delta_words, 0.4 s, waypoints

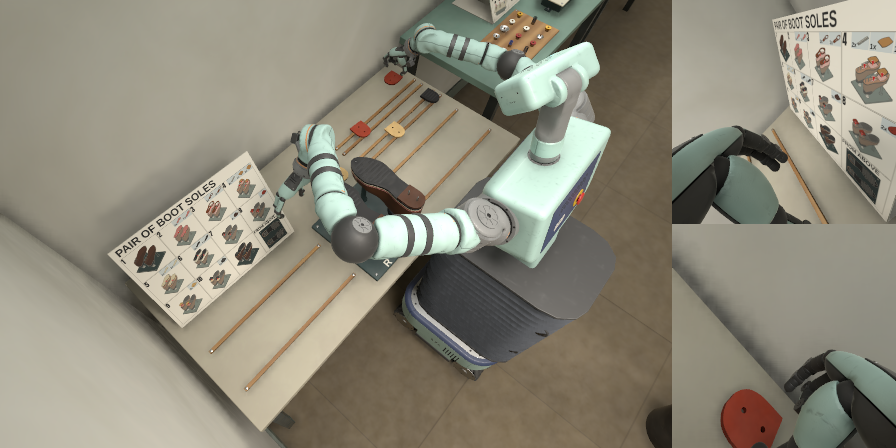R 211 1113 1251, 0 100 0, -76 0 64, 37, tips 13 5 100, 13 73 100, 6 36 62. L -124 943 570, -2 100 2, 67 0 74, 67, tips 13 0 105, 17 -79 105, 4 -79 106. Base. Camera 1158, 0 88 47, 100 1 0

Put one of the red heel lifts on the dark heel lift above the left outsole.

R left 1 down 5 away 1 cw 1 open 5t500497499i500503499m500500501 L right 0 tipaway 0 close 1t501500500i500500500m500500500 B500500500
